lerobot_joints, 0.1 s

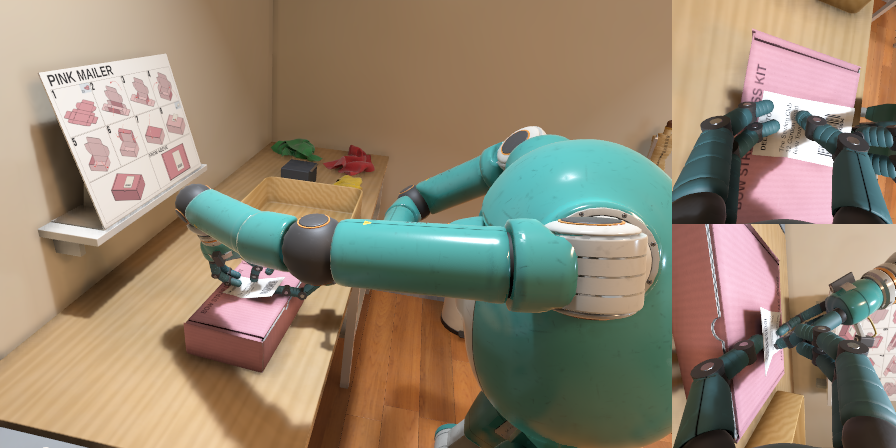R joints 55 38 -68 121 161 74 -95, 510 -16 123, 91 27 -30, 31 0 95, 34, tips 0 -30 146, 12 20 147, -12 21 147. L joints 94 21 -71 37 111 -77 39, 587 -26 98, -16 -44 -88, -97 -10 23, 20, tips 0 22 146, 12 -19 147, -12 -12 144. Torso joints 461. Base. Camera 240 730 635, 18 -88 -44, -97 -23 7
{"right_j1.pos": 54.5, "right_j2.pos": 38.2, "right_j3.pos": -67.7, "right_j4.pos": 121.5, "right_j5.pos": 160.8, "right_j6.pos": 73.5, "right_j7.pos": -95.4, "right_grip.pos": 27, "right_thumb_x.pos": 0.0, "right_thumb_y.pos": -30.3, "right_thumb_z.pos": 146.4, "right_index_x.pos": 11.5, "right_index_y.pos": 19.9, "right_index_z.pos": 146.7, "right_middle_x.pos": -11.5, "right_middle_y.pos": 21.3, "right_middle_z.pos": 146.9, "left_j1.pos": 93.5, "left_j2.pos": 21.1, "left_j3.pos": -71.1, "left_j4.pos": 37.5, "left_j5.pos": 111.2, "left_j6.pos": -77.3, "left_j7.pos": 39.4, "left_grip.pos": 16, "left_thumb_x.pos": 0.0, "left_thumb_y.pos": 21.7, "left_thumb_z.pos": 146.0, "left_index_x.pos": 11.5, "left_index_y.pos": -19.2, "left_index_z.pos": 147.0, "left_middle_x.pos": -11.5, "left_middle_y.pos": -11.5, "left_middle_z.pos": 143.9, "t1.pos": 461.3, "forward.pos": 0.0, "left.pos": 0.0, "turn_left.pos": 0.0}

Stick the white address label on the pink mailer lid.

{"right_j1.pos": 53.8, "right_j2.pos": 38.2, "right_j3.pos": -68.1, "right_j4.pos": 123.7, "right_j5.pos": 160.5, "right_j6.pos": 75.1, "right_j7.pos": -95.7, "right_grip.pos": 13, "right_thumb_x.pos": 0.0, "right_thumb_y.pos": -21.3, "right_thumb_z.pos": 144.4, "right_index_x.pos": 11.5, "right_index_y.pos": 20.6, "right_index_z.pos": 146.9, "right_middle_x.pos": -11.5, "right_middle_y.pos": 20.2, "right_middle_z.pos": 146.9, "left_j1.pos": 92.9, "left_j2.pos": 20.7, "left_j3.pos": -71.2, "left_j4.pos": 36.5, "left_j5.pos": 110.9, "left_j6.pos": -76.7, "left_j7.pos": 38.4, "left_grip.pos": 32, "left_thumb_x.pos": 0.0, "left_thumb_y.pos": 20.4, "left_thumb_z.pos": 145.9, "left_index_x.pos": 11.5, "left_index_y.pos": -19.1, "left_index_z.pos": 147.1, "left_middle_x.pos": -11.5, "left_middle_y.pos": -54.5, "left_middle_z.pos": 149.9, "t1.pos": 460.5, "forward.pos": 0.0, "left.pos": -0.2, "turn_left.pos": 0.0}
